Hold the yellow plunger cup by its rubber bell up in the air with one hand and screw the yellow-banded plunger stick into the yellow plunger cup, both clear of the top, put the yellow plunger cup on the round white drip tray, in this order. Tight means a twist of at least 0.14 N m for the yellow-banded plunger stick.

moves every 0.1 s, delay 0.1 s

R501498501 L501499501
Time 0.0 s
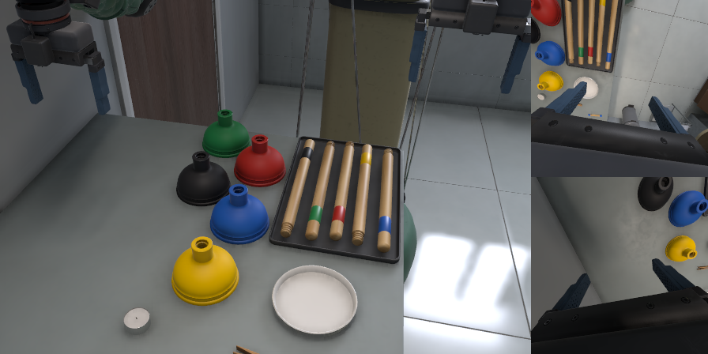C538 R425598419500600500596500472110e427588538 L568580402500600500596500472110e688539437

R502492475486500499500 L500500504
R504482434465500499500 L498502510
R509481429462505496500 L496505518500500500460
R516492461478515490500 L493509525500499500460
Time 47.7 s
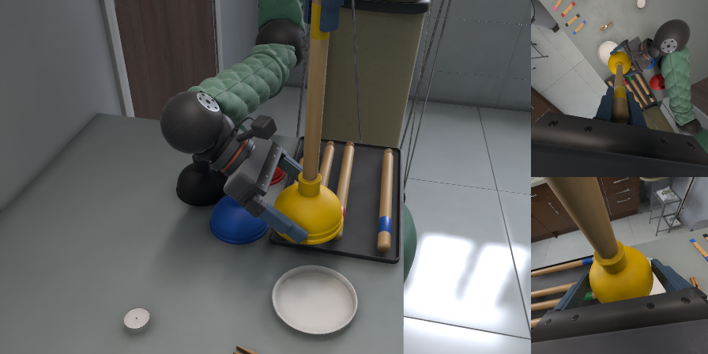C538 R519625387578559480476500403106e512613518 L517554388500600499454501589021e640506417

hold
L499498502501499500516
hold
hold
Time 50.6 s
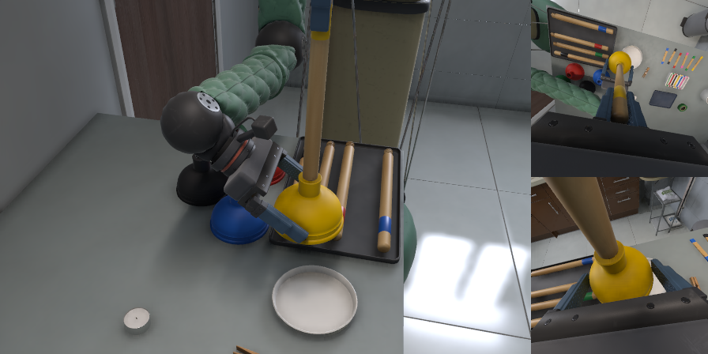C538 R519625387578559480476500403106e512614518 L517554388500600500478500402021e640512417

L499499502500537500500
L499499502500547500500
L499498502500549500500e493496499
L499498502501549500500
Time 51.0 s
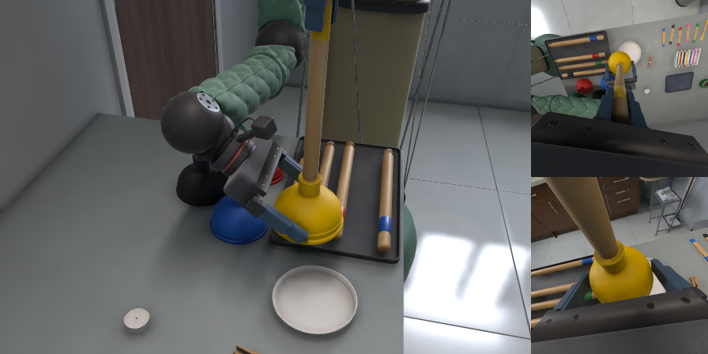C538 R519625387578559480476500403106e512614518 L517554388500600499437500422021e640511417

L500498502501548500500
L500499502500550500500
L499499502501550500500e493497499
L499499502501550500500
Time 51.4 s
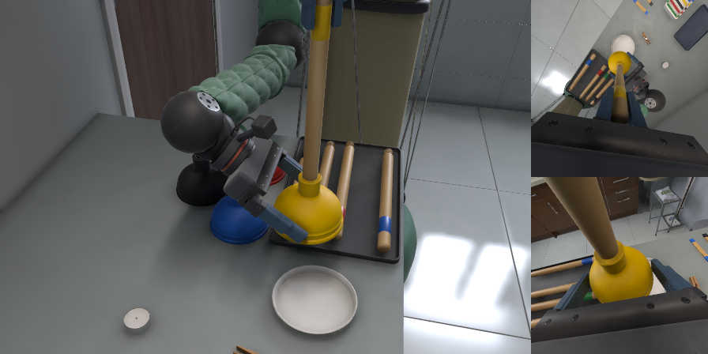C538 R519625387578559480475500403106e512614519 L517554388500600500400500493021e640508417

L499498501500550500500
L499498502500550500500
L499498502500550501500e496499500
L499499502500550501500
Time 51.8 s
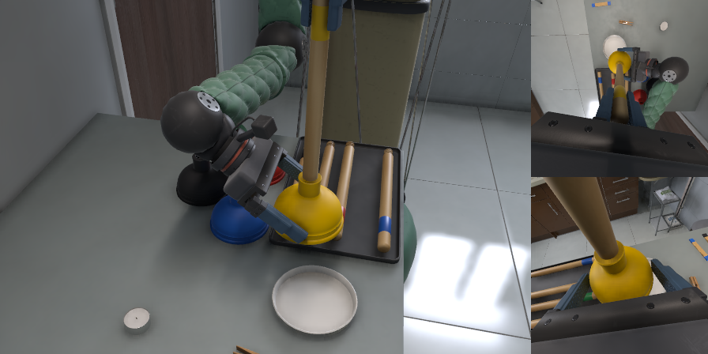C538 R519625387578559480475500403106e512614518 L517554388501600500421501561021e640506417

L499498502500548501500
L499499502500532501500
L499498502500513501500
hold
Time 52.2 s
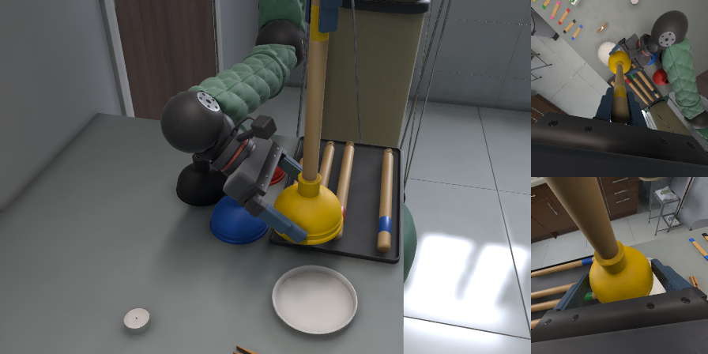C538 R519625387578559480475500403106e512614519 L517554388501600499463501593022e640506417

hold
R500499502500500500510
hold
R499498502
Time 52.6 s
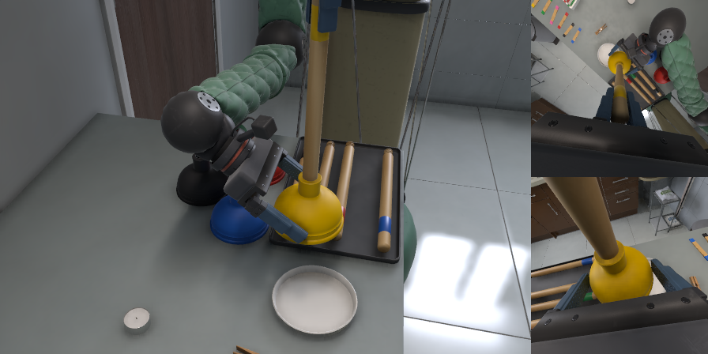C538 R519625387578559480475500403107e512614519 L517554388501600499466501594021e640506417

R496496502500499500500
R492494503 L500498501
R486491504
R479488506
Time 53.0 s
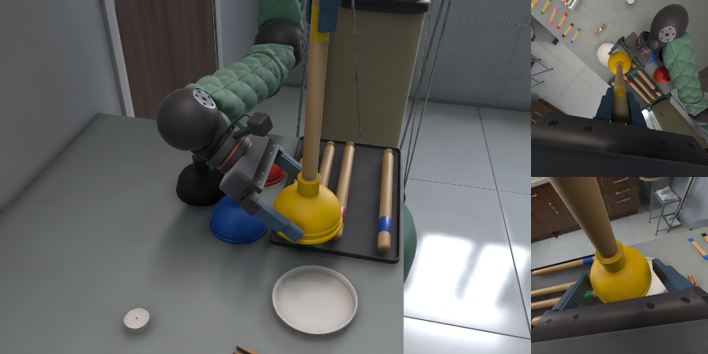C538 R517624388578559480476500403110e511613518 L517554388500600500466500594021e640506417

R472487508
R469488509e472497496
R469490509e463497500 L500498498500498500500e493500499
R472492509e460496502 L501499494500496500500
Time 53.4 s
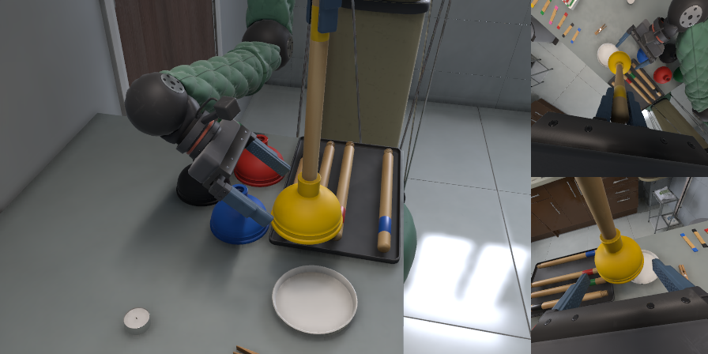C538 R505619391578559480476500403110e504613519 L517554388500600500465500594021e640506417

R480494506e467495501 L502500487500492500500
R487496504e476495498 L504502480500489500500
R494498502e487495496 L506504475500487500500
R498498502 L507508474500486500500
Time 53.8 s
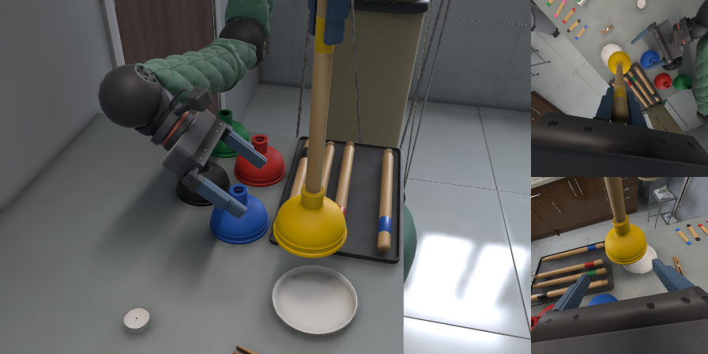C538 R497618393578559480476500403110e490613522 L519556379500600500451500587021e640506417

L506515479500488500500
L504521485500491500500
L502526493
L501530499
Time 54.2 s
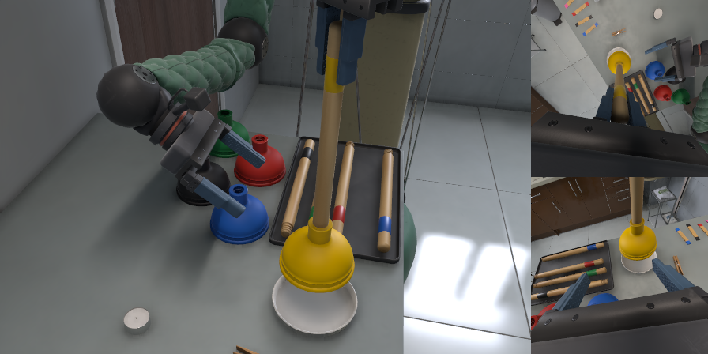C538 R497618393578559480476500403110e490613522 L521564372500600501440500580021e639509417

L500528501500499499500
L500521501e489511501
L500513502500500500500
L500506502
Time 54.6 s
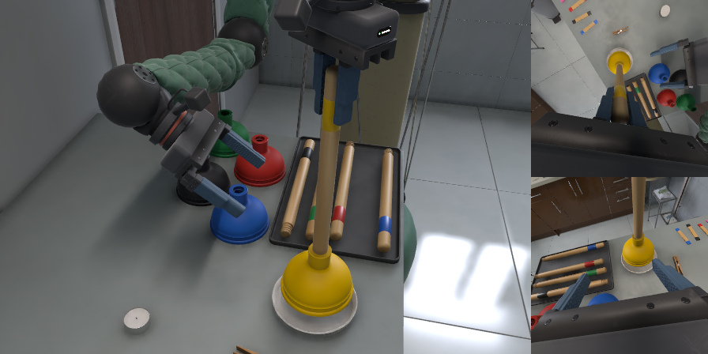C538 R497618393578559481476500403110e490613522 L521575371501600500439500579021e639515418

R500498501 L500501502
L500499502
hold
hold
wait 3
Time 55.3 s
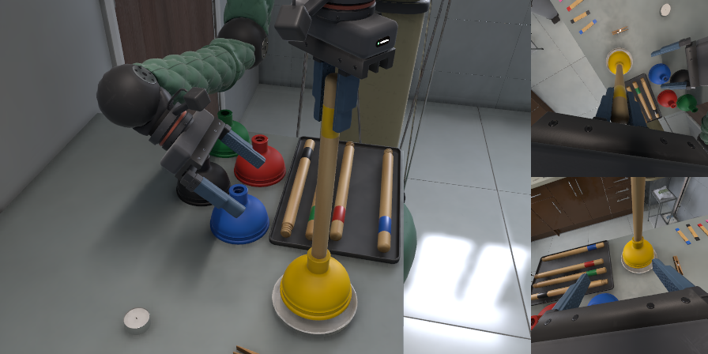C538 R497618393578559481476500403110e490614522 L521577371501600500439500580021e639516418

L501497501
hold
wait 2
L499500501
L499503500
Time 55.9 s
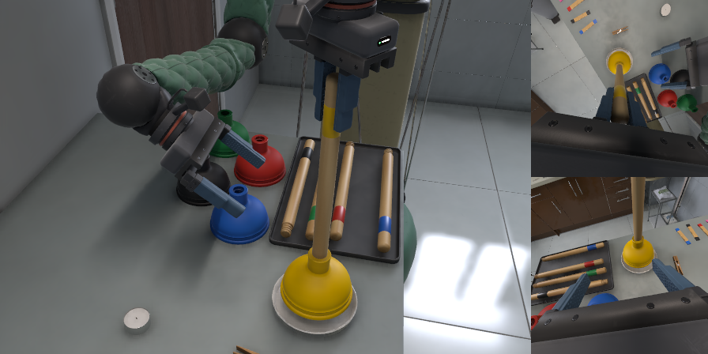C538 R497618393578559480476500403110e490614522 L521577371501600500439500580021e639516418

L499506499
L499508500
L499507501
L500506501
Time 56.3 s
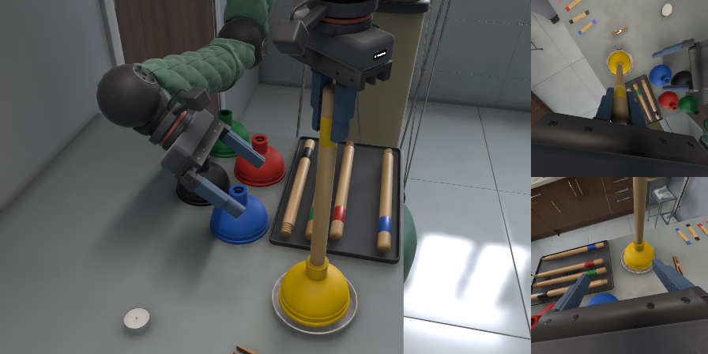C538 R497618393578559481476500403110e490614522 L520580371501600501439500580021e638517418

L501503501
L501501501
hold
hold
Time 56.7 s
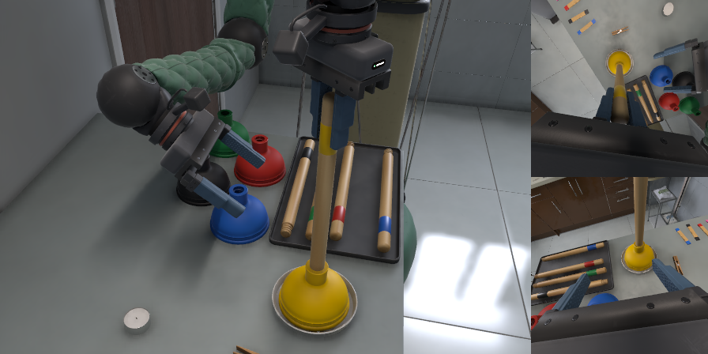C538 R497618393578559480476500403110e490614522 L520582371501600500439500580021e638519418

hold
L500498502500500500534
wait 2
L500498501
hold
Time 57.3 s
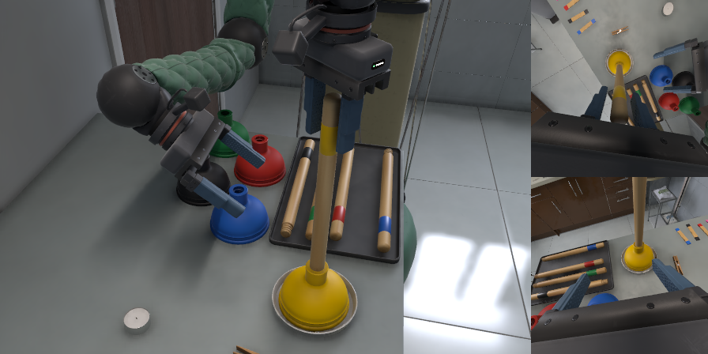C538 R497618393578559480476500403110e490613522 L520582371501600501439500580053e638519418

hold
L500496501
L500491501
L501483502
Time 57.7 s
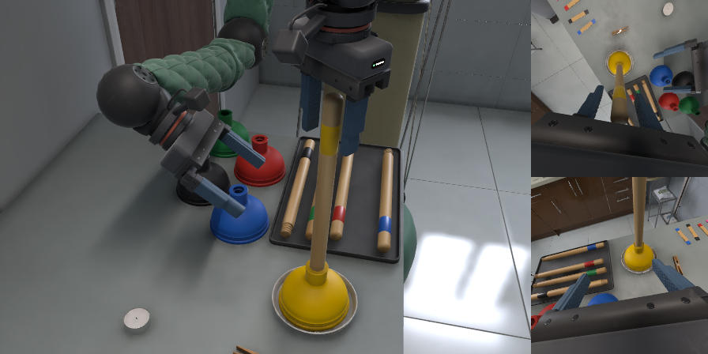C538 R497618393578559481476500403110e490613522 L520581371501600501439500580055e638519418

L501475502
L500466501e493485498
L500459501
L500459502
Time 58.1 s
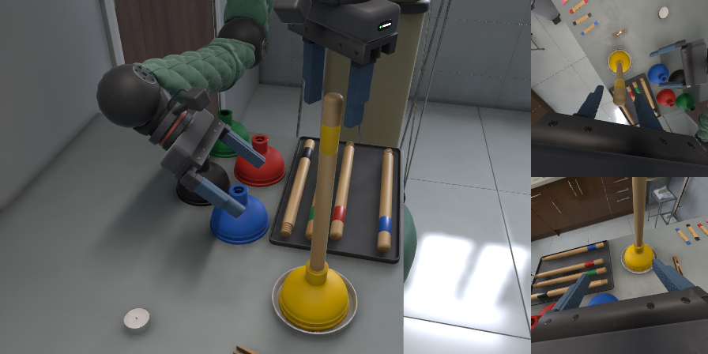C538 R497618393578559480476500403110e490613522 L520570370500600500439500580055e638514418

L500464502
L499471501
L500478501
L500488502
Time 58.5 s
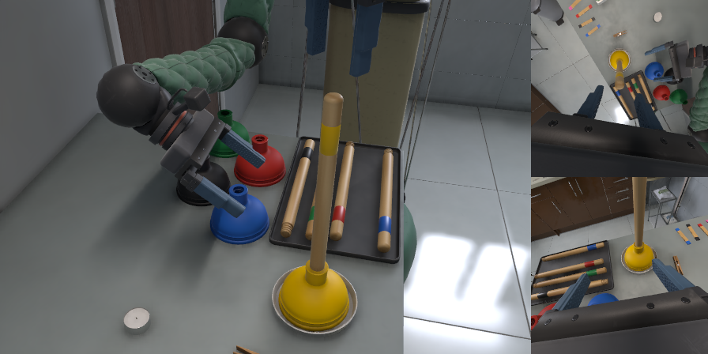C538 R497618393578559480476500403110e490613522 L520556371500600500439500580055e638507417

hold
hold
hold
hold
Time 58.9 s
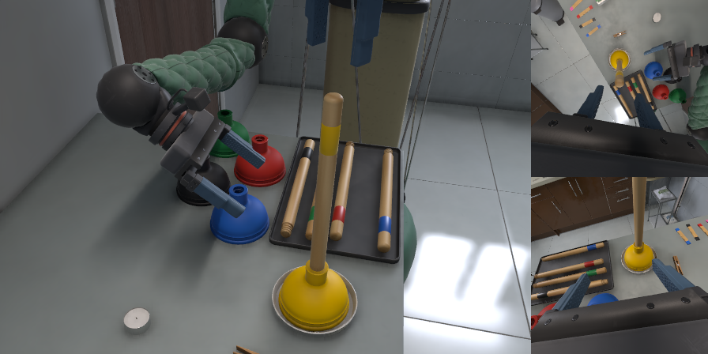C538 R497618393578559480476500403110e490613522 L520555371501600501439500580055e638506417

hold
hold
L500499501
hold
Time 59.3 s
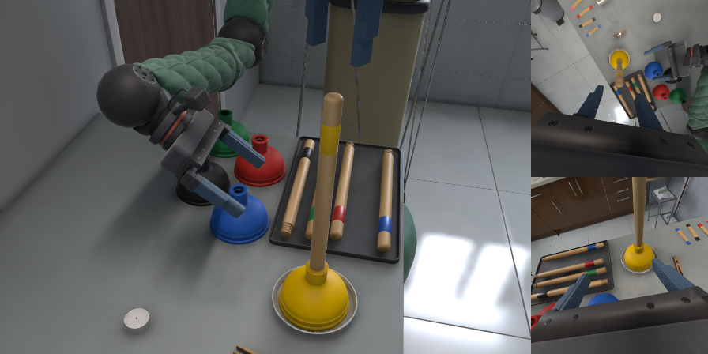C538 R497618393578559480476500403110e490613522 L520555371501600501439500580055e638506417

hold
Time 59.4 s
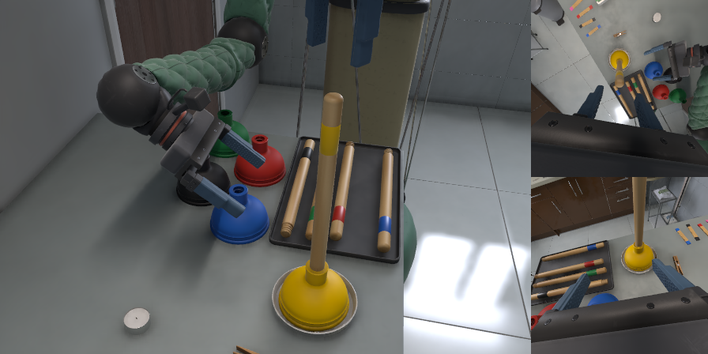C538 R497618393578559480476500403110e490613522 L520555371501600501439500580055e638506417

hold
hold
hold
hold
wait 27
done
